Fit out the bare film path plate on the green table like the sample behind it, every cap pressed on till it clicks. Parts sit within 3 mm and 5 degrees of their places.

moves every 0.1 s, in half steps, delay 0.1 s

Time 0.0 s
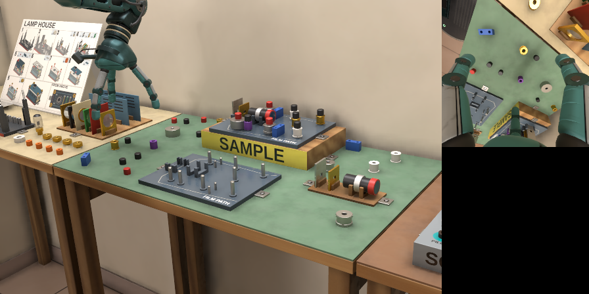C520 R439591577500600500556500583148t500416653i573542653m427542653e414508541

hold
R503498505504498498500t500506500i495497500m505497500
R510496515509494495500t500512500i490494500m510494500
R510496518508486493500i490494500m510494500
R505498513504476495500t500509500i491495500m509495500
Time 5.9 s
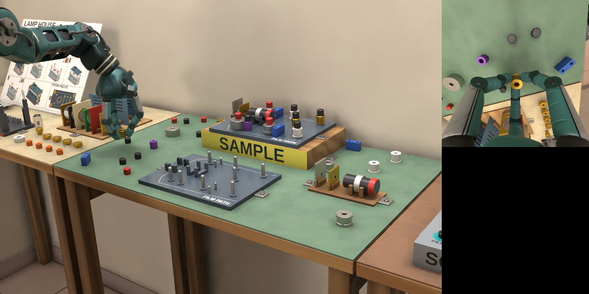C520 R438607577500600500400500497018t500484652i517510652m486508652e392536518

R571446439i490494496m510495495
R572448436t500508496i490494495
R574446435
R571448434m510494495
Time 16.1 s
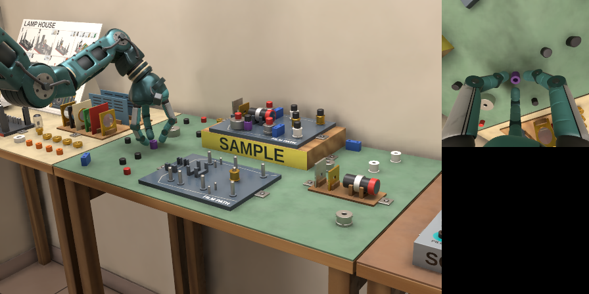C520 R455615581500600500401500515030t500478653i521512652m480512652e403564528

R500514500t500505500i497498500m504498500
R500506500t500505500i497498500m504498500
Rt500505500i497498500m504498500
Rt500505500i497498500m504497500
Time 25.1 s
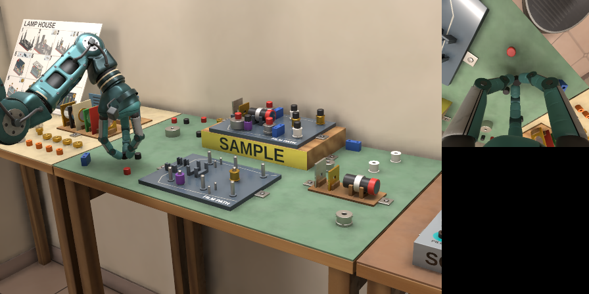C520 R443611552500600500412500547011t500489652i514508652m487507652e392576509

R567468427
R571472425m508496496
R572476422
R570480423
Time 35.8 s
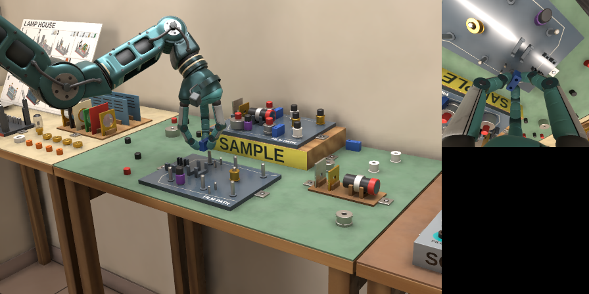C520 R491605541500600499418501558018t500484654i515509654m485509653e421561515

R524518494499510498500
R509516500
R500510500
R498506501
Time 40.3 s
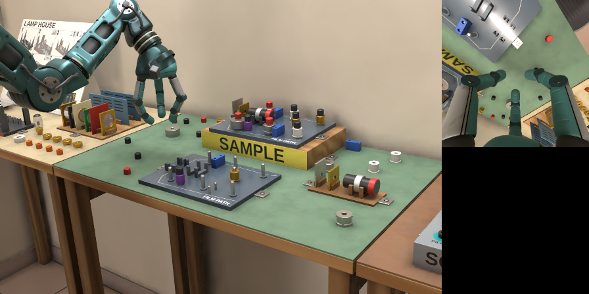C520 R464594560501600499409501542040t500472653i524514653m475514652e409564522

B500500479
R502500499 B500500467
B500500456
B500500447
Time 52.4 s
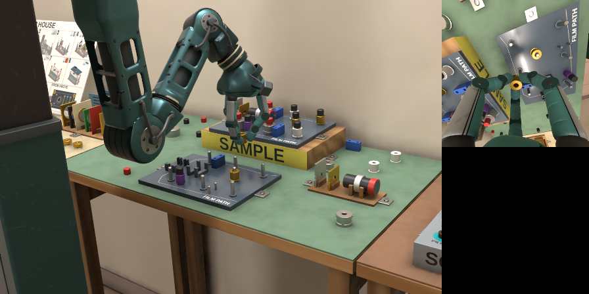C520 R511599530499600501400499497017t500486652i514508652m484509652e460582491

R535524460
R522522477
R509518488
R501510497
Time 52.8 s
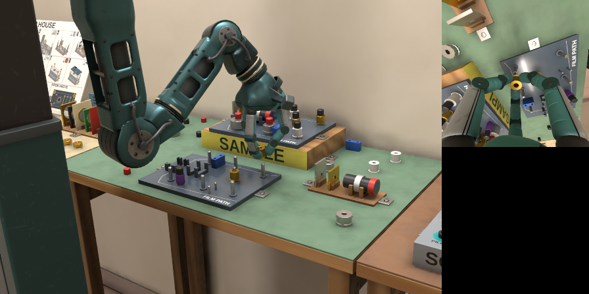C520 R519604521499600500400499497017t500486652i514508652m484509652e458583488

R500504500499500498500
hold
hold
hold
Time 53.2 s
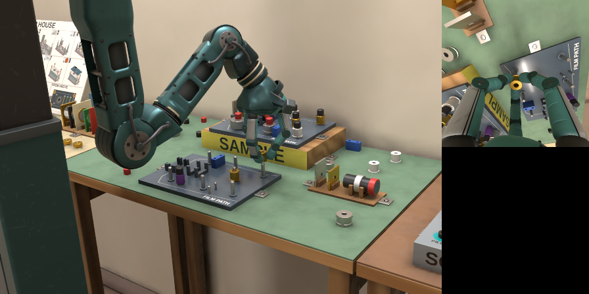C520 R520606520500600500400500497017t500486652i514508652m484509652e457583487

R503502501
R504506500
R504510498
R502512499
R500512500
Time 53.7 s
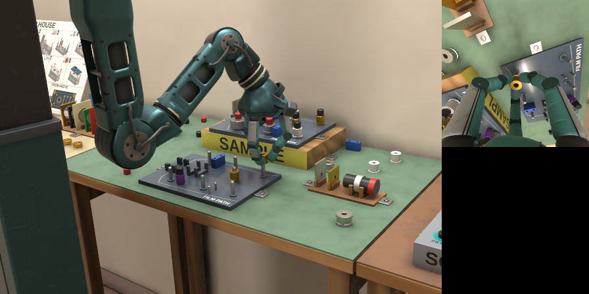C520 R520607520500600500400500497017t500486652i514508652m484509652e456583487

R500512500
R500512500
R500512500
R500510500i488494494
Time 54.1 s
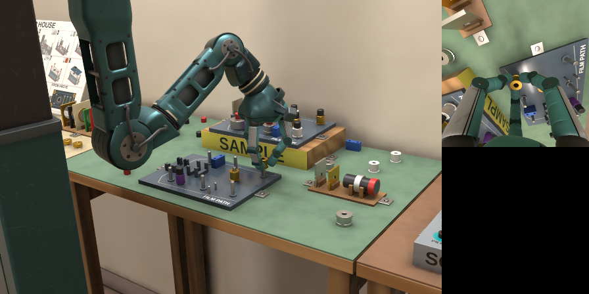C520 R520610520500600500400500497017t500486652i514508652m484509652e455583486

R500510500
R500512500
R500512500
R500512500
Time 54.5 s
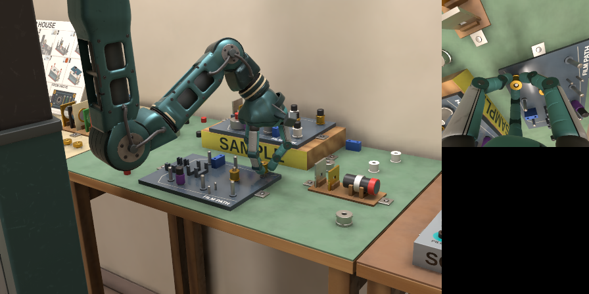C520 R520612520500600500400500497017t500486652i514508652m484509652e454583485

R500512500
R500510500i488494494m512494494
Ri488494494m512494494
Ri488494494m511494494
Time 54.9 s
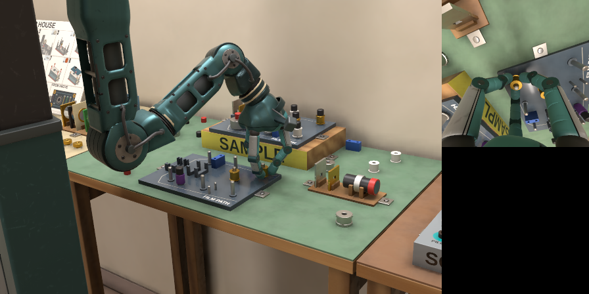C520 R520614520500600500400500497017t500486652i514508652m484509652e453583485

Ri488494494m511494495
Ri488495494m511495495
Rt500505498i492497497m507497497
R500500500t500501500i499499500m501499500
R500498500t500499500i501500500m499500500
Rt500498500i501501500m499501500
R500492500t500498499i502501499m498501499
R503480501t500498499i502501499
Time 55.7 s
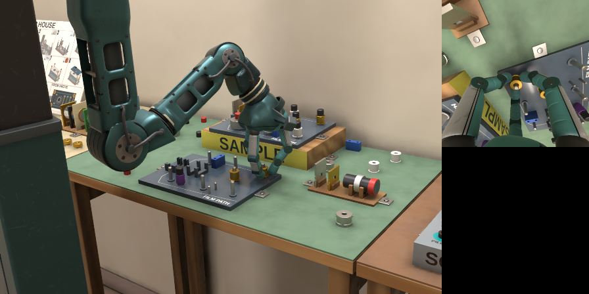C520 R520614520500600500400500497021t500483653i516509653m482510652e453583485

R511466503t500492500i506503500m494504500
R531456506t500489500i508504500m492505500
R557454512m494503500
R584462521t500495500m498501500
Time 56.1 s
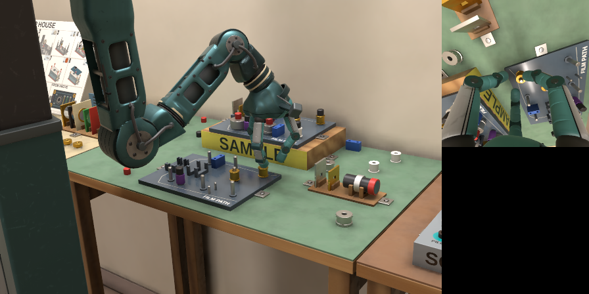C520 R524606521500600500400500497035t500475652i522513652m476514652e458583488

R600474525
R607484526m500500501
R609490525
R609496525
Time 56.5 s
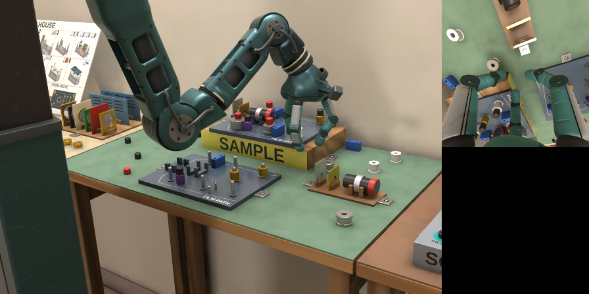C520 R545602526499600500400499497040t500472652i524514652m475514652e476579498

R609500525
R609504525
R607508526
R606514527
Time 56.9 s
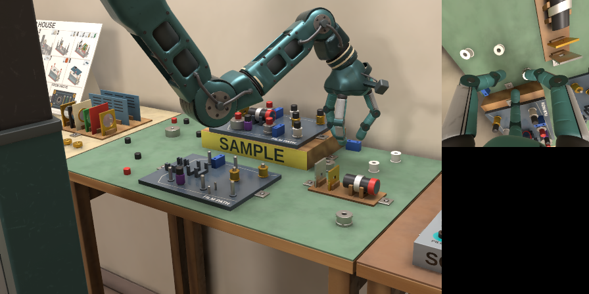C520 R568602532499600500400499497041t500472652i525514652m475514653e494571505

R600518525
R589520522
R574524519
R555528513
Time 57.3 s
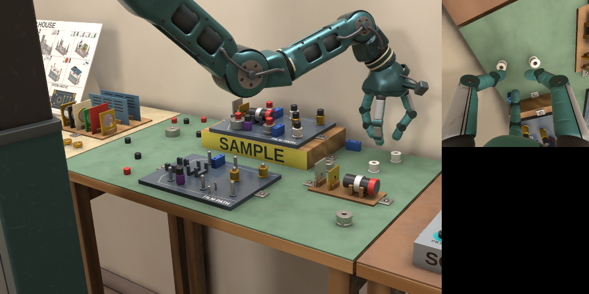C520 R586605536499600500400499497041t500472652i525514652m475514653e510559510

R534528509
R516524505
R505518502
hold
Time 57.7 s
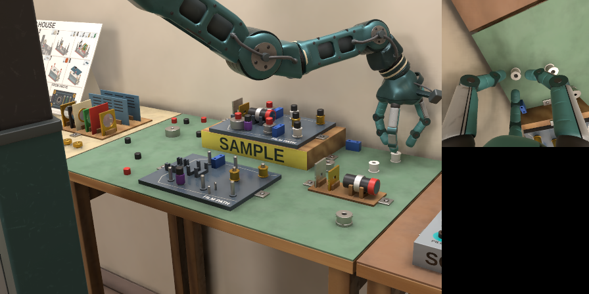C520 R594610538499600500400499497041t500472652i525514652m475514653e516552512

hold
hold
R498508501t500504500i496498500m504497500
R497518499t500505500m505497500
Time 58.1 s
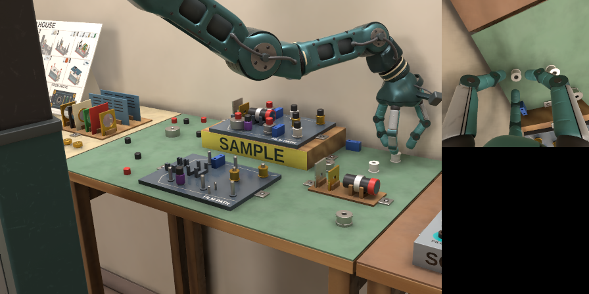C520 R594611538500600500400500497040t500472652i525514652m475514653e516552512

R497524499i496498500
R499526498t500505500i496498500m505497500
R500522500t500505500i496498500m505497500
R500516500i496498500m505497500
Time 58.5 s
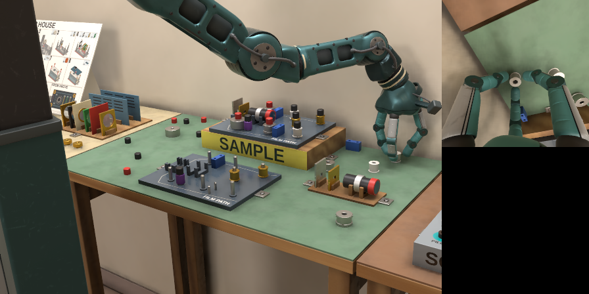C520 R594616538500600500400500497028t500478652i520512652m481511653e516552512

Rt500505500i496498500m505497500
Rt500505500i496498500m505497500
Rt500505500i496497500m505497499
Rt500501499i498499499m503498498
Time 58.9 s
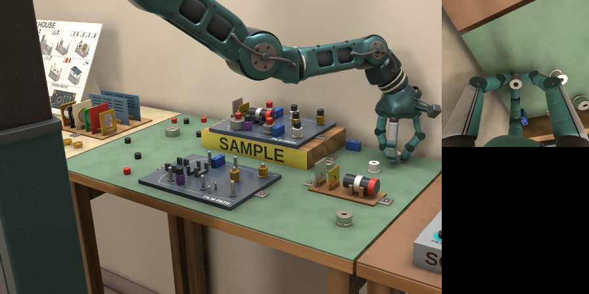C520 R594617538500600500400500497020t500483653i517510653m485509654e516552512

R500498500t500504498i494497497m507496496
R497488499t500507496i490494495m511494494
R492472498t500509496i489494494m512493494
R468458488500504500500m512493494
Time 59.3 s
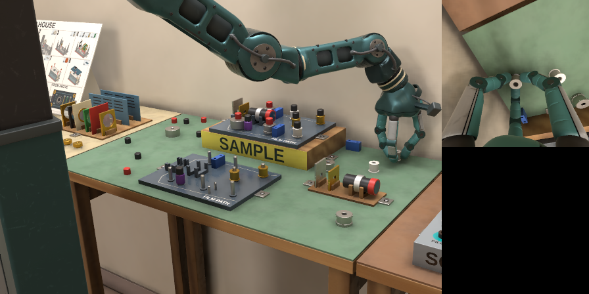C520 R594617538500600500400500497018t500483653i516509652m486508653e516552512

R441452480
R415456473500506500500
R401462472500506500500
R394472473499506503500
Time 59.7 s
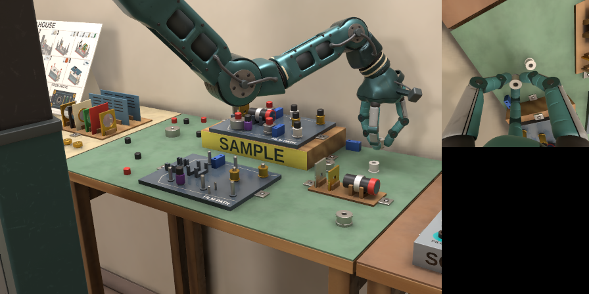C520 R581606533501600500400501501017t500483652i515509652m486508653e506563508

R393478478499504503500
R392484481499506503500
R388488486499506503500
R388490490499506503500
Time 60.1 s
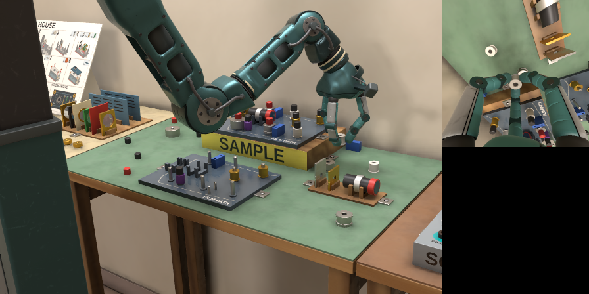C520 R558602529501600500400501505017t500483652i515509652m486508653e490573503

R386494496
R387496502499506503500
R387500506499506503500
R390502512499506503500
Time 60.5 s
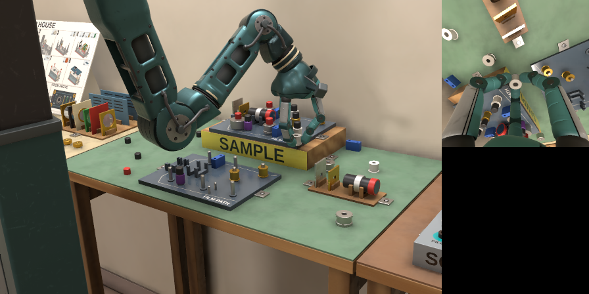C520 R535600528501600500400501509017t500483652i515509652m486508653e474580499

R394504514498506501500
R404508516
R418512517501504502500
R436516516501504502500
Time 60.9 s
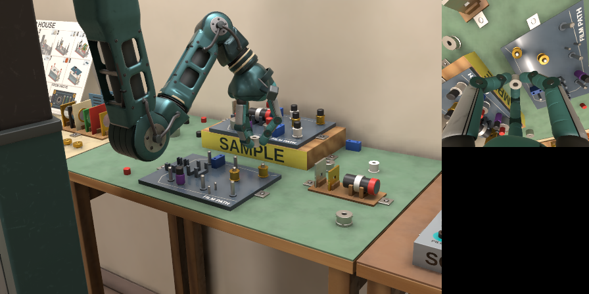C520 R514601531501600500401501512017t500483652i515509652m486508653e462582493

R454518511501504502500t500507497i492495496m509494495
R474518507t500506497i494496497m508495496
R490514503i494496497m508495496
R496510502i493496497m508495496
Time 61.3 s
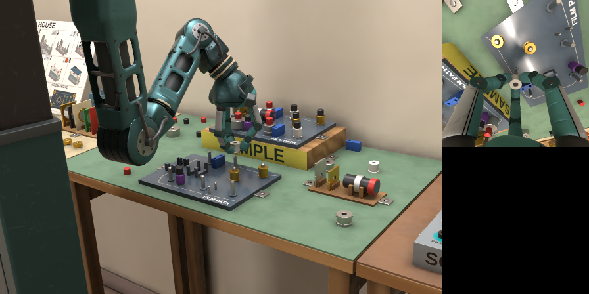C520 R506605533501600500401501514018t500483652i515509652m486508653e457583489

Rm508495496
hold
hold
R500502500
R501506502i492495496m508494496
